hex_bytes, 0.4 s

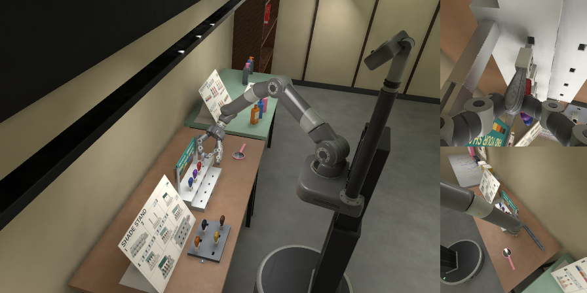R -61 1093 1469, -49 67 -56, 86 26 -44, 14, tips 0 -20 175, 30 94 176, 0 17 178, -30 95 176. Base. Camera 2100, 2 58 81, 100 -3 0

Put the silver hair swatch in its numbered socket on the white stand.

82E8118068337FD7C3FFE800800800800800800800800800800800800800800800
